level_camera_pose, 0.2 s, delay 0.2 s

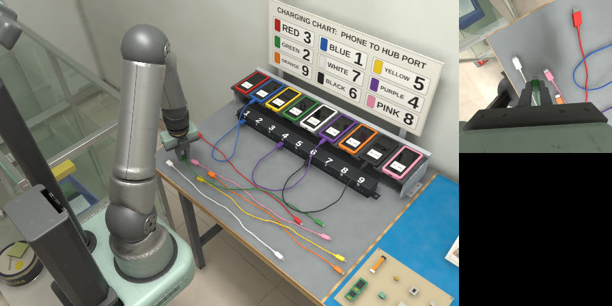R -223 998 989, -4 100 8, 90 0 43, 15. Base. Camera 1879, -5 71 70, 100 7 0
R444749497496600508590500543015 B500500500

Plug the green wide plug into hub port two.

R463749488500600508600500503000
